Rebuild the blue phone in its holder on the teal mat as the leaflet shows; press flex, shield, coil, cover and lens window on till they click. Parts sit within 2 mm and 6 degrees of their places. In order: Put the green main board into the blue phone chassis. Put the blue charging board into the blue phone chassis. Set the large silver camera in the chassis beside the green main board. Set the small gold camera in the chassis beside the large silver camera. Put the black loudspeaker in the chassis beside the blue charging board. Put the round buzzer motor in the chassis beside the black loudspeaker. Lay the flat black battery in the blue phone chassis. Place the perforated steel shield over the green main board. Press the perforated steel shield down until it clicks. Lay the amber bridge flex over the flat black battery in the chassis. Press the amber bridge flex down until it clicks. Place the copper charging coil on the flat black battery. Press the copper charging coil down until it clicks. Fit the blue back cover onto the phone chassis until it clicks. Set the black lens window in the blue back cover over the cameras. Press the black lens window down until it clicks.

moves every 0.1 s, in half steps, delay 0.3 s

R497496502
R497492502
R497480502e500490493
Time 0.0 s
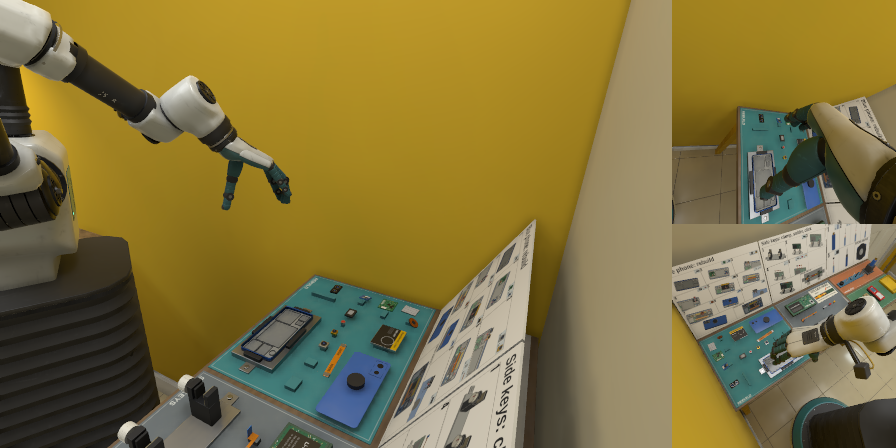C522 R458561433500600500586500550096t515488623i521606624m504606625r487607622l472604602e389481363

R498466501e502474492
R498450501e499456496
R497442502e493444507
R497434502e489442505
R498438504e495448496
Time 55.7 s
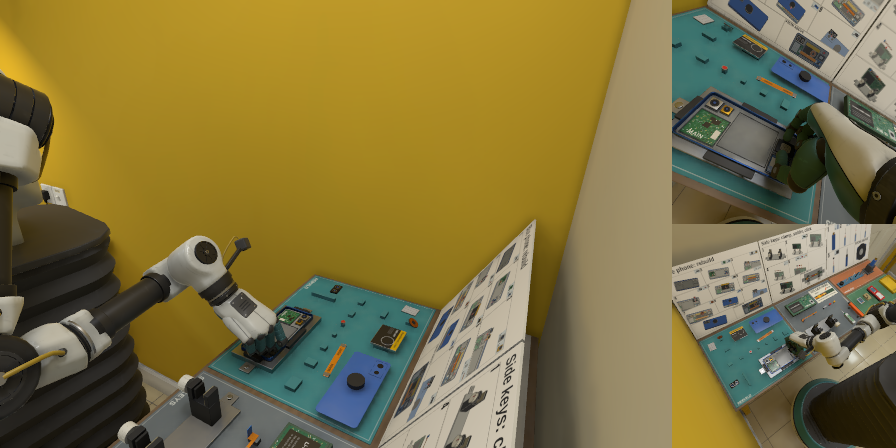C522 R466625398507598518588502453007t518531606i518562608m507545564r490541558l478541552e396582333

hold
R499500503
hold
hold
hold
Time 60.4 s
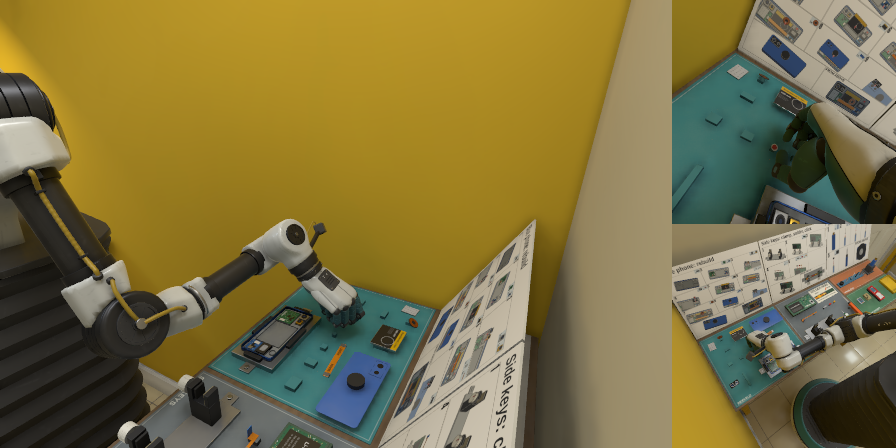C522 R504624419508598516588500453005t518532606i518561608m506543574r490540566l478539560e422587365

R499508506500496500500
R498504501
hold
hold
R498496501
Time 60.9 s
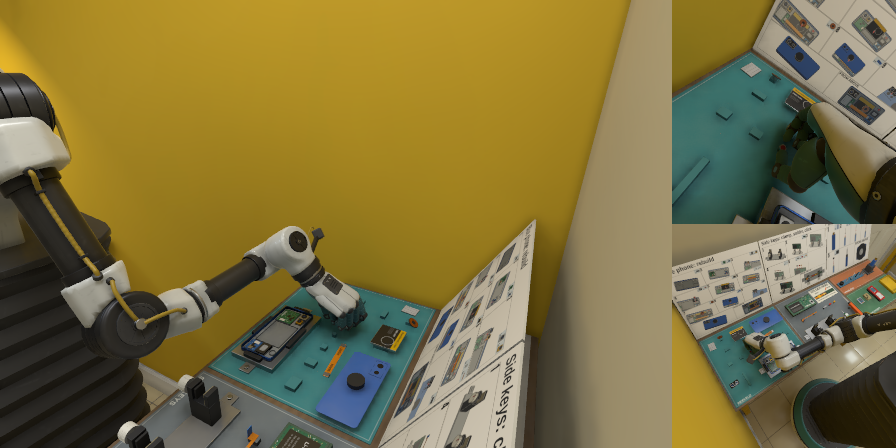C522 R506628421507598516593500462005t518532606i518561608m506543574r490540566l478539560e422587365

Rt500505500i501495500
hold
Ri501495500
Rt500502500i500495500
Rt500499499i500498499l501500499
Rt500501498i500496497m500500497r500500498l501500497
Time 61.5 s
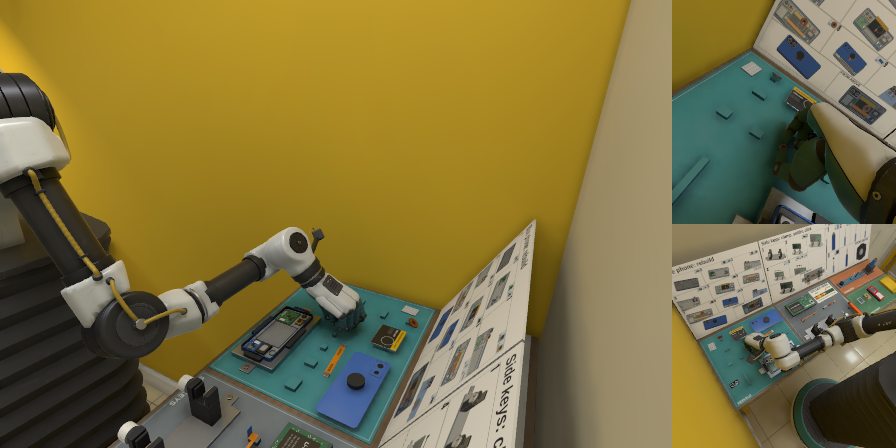C522 R506628421506598516593500462000t518536607i519557608m506543574r490540566l478539560e422587365

R498496501r500500497
R498490501t501505498i501496498m500500497r500500497l500500497
R498484501m500500497r500500497l500500497
R498476501t500505498m500500497r500500497
R498478501m500500497r500500497l501501498
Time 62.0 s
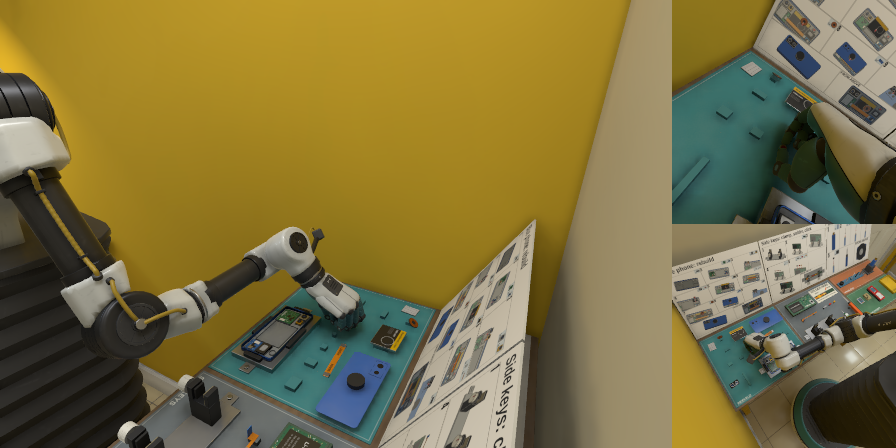C522 R506628421506598516593500462000t518534606i519556608m507543571r490540564l479539557e422587365

R498484501
Rm500500497r500501498l500501498
hold
hold
R478484486499502498500m500501499r499501499l500501499
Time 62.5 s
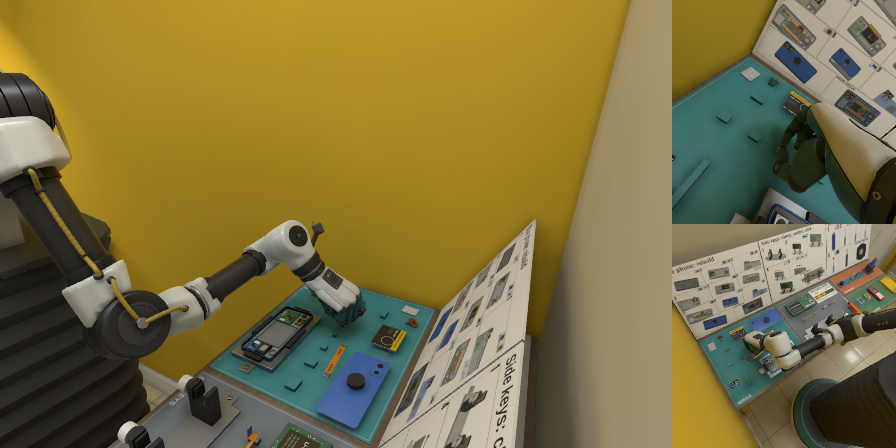C522 R506625421507598516593500462000t518535606i519556608m507544567r490540560l479540554e423586364

R454474468501504497500
R426472448501506494500
R411482437501506494500
R404490430501508494500
R404498430501508494500
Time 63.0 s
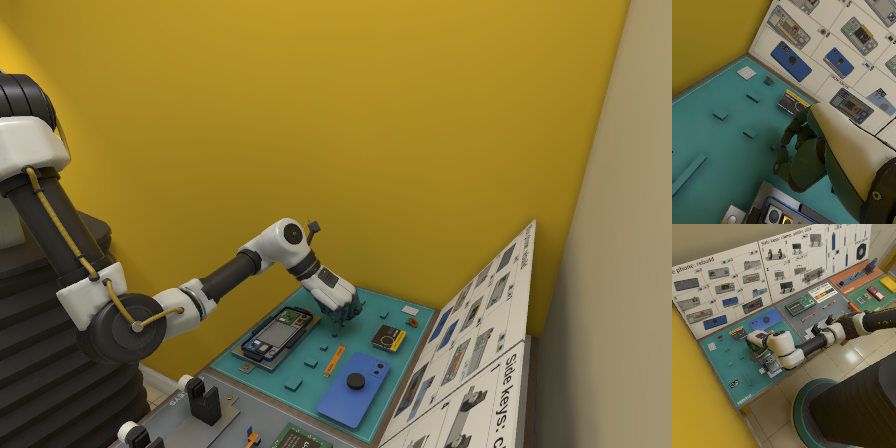C522 R500622417508598516592499461000t518535606i519556608m507544564r490541558l478541552e420586355

R406504433499508496500
R414510440499506496500
R433516454499506496500
R454520471
R477514487
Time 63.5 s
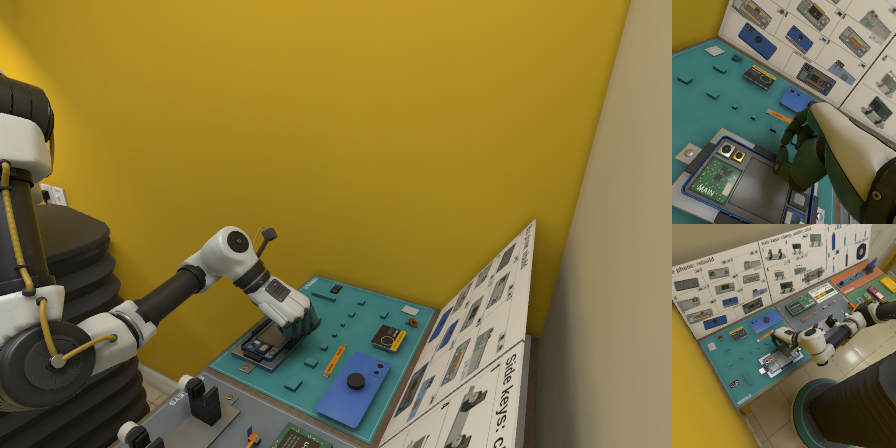C522 R478621400514598516589495455000t518535606i519556608m507544564r490541558l478541552e405580334

hold
hold
hold
hold
hold
